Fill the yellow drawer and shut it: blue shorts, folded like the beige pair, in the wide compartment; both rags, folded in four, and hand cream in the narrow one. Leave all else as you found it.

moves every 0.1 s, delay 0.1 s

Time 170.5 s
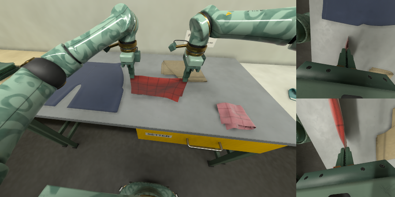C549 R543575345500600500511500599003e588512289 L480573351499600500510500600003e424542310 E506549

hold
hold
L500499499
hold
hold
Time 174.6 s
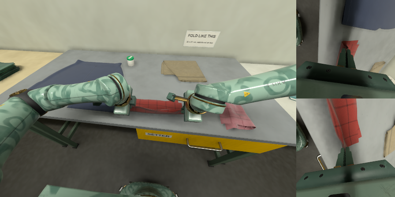C549 R540598315504590544508456589003e604520283 L477596321504590544509456589003e404563299 E506549

R499518491507500499514 L499519491507500500514e498522489
R499510492505500500500 L499511492e499515492
R499502491502500500530 L499501491501500499518
R499498491 L500497490
R499497490 L499498490
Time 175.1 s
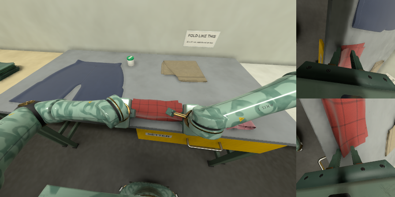C549 R540605310505585552508448585034e601524286 L477603316506585552508448585034e403571295 E506549

R499498489498500500500 L499498489499500501500
R499498488496500500500 L499497488497500501500
R500496489495500500500 L500495489495500500500
R499492490494500501500 L500492490493500500500
R499488492492500501500 L499488492492500501500
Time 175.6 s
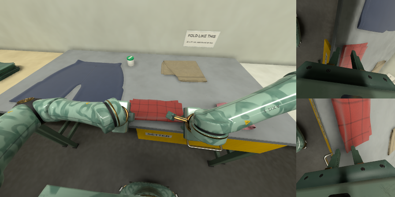C549 R539604304505587548508452587034e601523286 L476601310505587548508451587034e403568297 E506549

R500485494491500501500 L500485494491500501500
R500484496491500501500 L500483496490500500500
R499484497491501501500 L500483497490500500500
R500485502490504501500 L500485500491497500500
R501486508489508502500 L501488502492495500500
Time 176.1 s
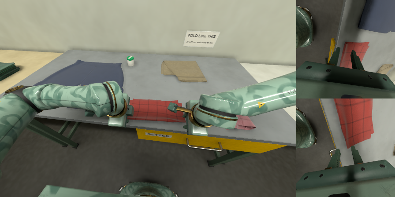C549 R539596301503594534510466594034e605519282 L476594307504594533509467594034e403558301 E506549

R501486511489510503500 L501489503493494500500
R501486511490510503500 L500488504493494499500
R501485511490509502500 L500488504492494499500
R501485511490509502500 L500488503492493499500
R501486511490510503500 L501488503492493500500e504491504
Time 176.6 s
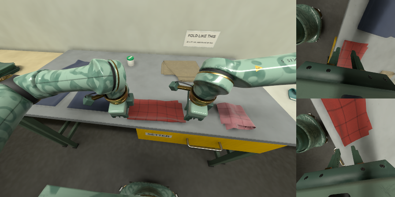C549 R540589307503599514527486595034e605517280 L476587309502598519498481598034e404550303 E506549

R501487510490510503500e496495501 L501489503493494500500e503493503
R500491506 L501493502e501495501
R500496501498502500500 L500497500499499499500e499498500
R500499499
L500500500500500500500
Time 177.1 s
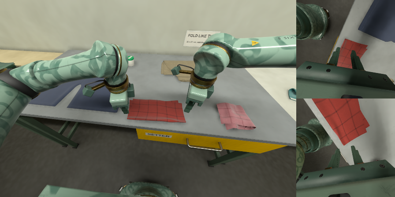C549 R540583311500600500539500592034e604515281 L476583310501600510490490599034e405546304 E506549

hold
hold
R495501506500505500503 L505501500501493499503
R491502512499512500507 L510502501501487498507
R490503515498514499500 L512503502501485498500
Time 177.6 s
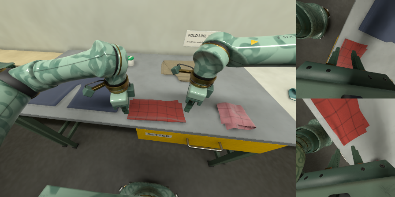C548 R539583312500600500542500591038e603515282 L477583310501599510486490598037e405546305 E506549

R490503515499514499503 L512503501501484498503
R490503514499514500500 L512502500501484498500
R490502514499514500504 L512502501501484498504
R490502514499514499500 L512503501501485498500e510501503
R490502515499514499503 L512502501501485497503
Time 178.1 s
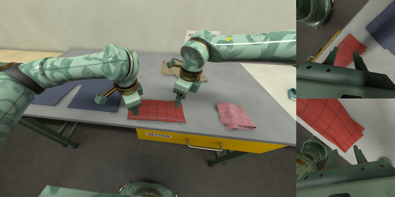C549 R534585320501600496565502576048e595517287 L483585311501599512457489590048e411543307 E506549

R490502515499514500500 L512502500501484497500
R490503514499514500504 L512503501501484498504
R490503514499514500500 L512503501501485498500
R489502514499514500503 L511502501501485497503
R489502514499514500500 L511502501501484497500
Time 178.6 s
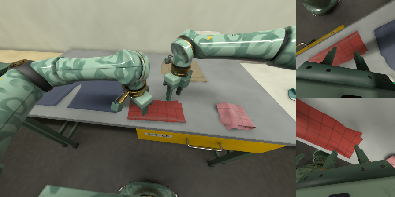C549 R528587329501600493583503556055e586520292 L490587312501599515432490573055e417542309 E506549

R489502515499514499504 L512502501501484498504
R490502515499514499500 L513502501501485498500e513499503
R490503513499514500500 L512502501501485497500
R488506507499514500500 L512505499501486497500
R486509501499513499500 L514508498502487497500
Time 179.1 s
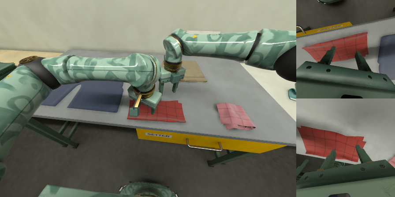C549 R523589337500600490595504532062e577523296 L497589313501599517413493549062e424541310 E506549

R485511499499512498500 L514509498502487497500
R485511498499513498500 L514510497501487497500
R486510498499513499500 L514509498501488497500
R486511498499513499500 L514509498501488497500
R486511498499513499500 L515509498501487497500
